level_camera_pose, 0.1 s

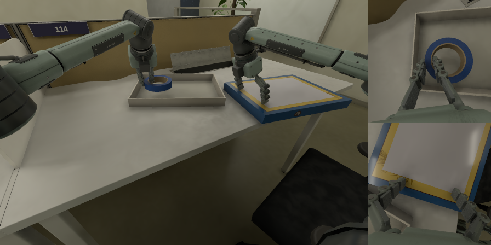R 259 279 554, 40 90 18, 40 0 -92, 116. L -148 245 610, -13 83 54, 97 0 23, 18. Camera 319, 0 59 81, 100 0 0
R565570388540590518540500408116 L463561402487583554597500523018

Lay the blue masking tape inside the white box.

R564571388540590517540500408116 L463562403487583554597500523009
